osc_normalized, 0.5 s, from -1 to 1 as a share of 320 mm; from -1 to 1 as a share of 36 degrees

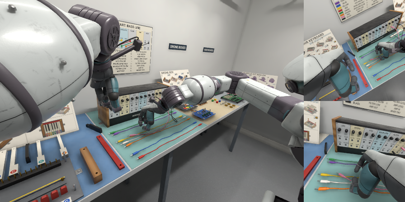R 725 53 43, 4 35 -94, 97 -25 -5, 8, tips 24 38 133, 26 78 135, 9 54 93. L 619 263 240, -22 -16 -96, -98 6 21, 8, tips 24 -38 133, 26 -79 135, 8 -54 93. Base. Camera 226 441 450, 70 -62 -36, -64 -76 7

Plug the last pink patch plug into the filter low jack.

[0.014, 0.056, -0.025, 0.000, 0.000, 0.000, 0.86, 0.000, 0.000, 0.000, 0.000, 0.000, 0.000, 0.000, 0.000, 0.000, 0.000, 0.000, 0.000, 0.000, 0.000, 0.000, 0.87, 0.000, 0.000, 0.000, 0.000, 0.000, 0.000, 0.000, 0.000, 0.000, 0.000, 0.000, 0.000]
